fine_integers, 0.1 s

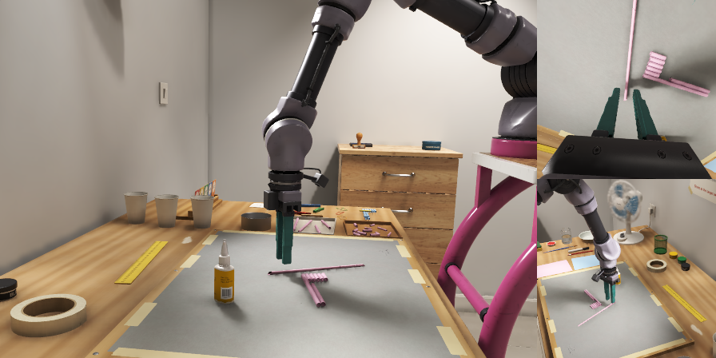R 762 98 38, 0 0 -100, -43 90 0, 24. Camera 684 1046 328, 12 -98 -14, -99 -12 2
76226,9842,3793,6979,-30598,-64,2370

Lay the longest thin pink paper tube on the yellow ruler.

76213,9932,1959,6986,-30610,-62,2370
